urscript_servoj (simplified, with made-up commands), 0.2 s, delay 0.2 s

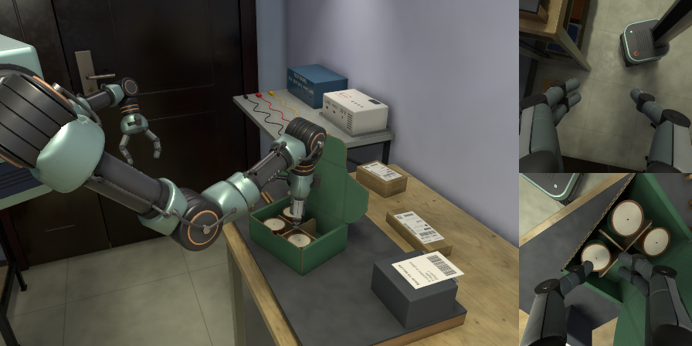R joints 36 5 72 13 -104 -38, 607 -240 170, 6 14 -99, 78 62 13, 35, tips 0 -26 145, 12 26 146, -12 26 147. L joints 38 29 50 45 -105 -30, 545 404 146, -10 -42 -90, -97 26 -1, 72, tips 0 45 145, 12 -44 146, -12 -44 147. Torso joints 920. Base. Camera -67 -831 772, 60 65 -47, 72 -69 -3
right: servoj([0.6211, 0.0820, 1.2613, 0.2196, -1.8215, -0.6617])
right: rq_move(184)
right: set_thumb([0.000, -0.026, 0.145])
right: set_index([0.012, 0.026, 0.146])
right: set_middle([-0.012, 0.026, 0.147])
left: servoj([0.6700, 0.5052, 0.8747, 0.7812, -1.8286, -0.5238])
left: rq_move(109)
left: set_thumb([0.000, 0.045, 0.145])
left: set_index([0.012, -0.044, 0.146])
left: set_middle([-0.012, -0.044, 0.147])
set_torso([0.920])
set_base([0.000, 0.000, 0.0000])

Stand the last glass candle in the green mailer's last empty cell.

right: servoj([0.6275, 0.1985, 1.2142, 0.6336, -1.7539, -0.3316])
right: rq_move(208)
right: set_thumb([0.000, -0.018, 0.144])
right: set_index([0.012, 0.019, 0.146])
right: set_middle([-0.012, 0.019, 0.146])
left: servoj([0.7254, 0.5136, 0.7996, 0.7620, -1.8346, -0.6119])
left: rq_move(108)
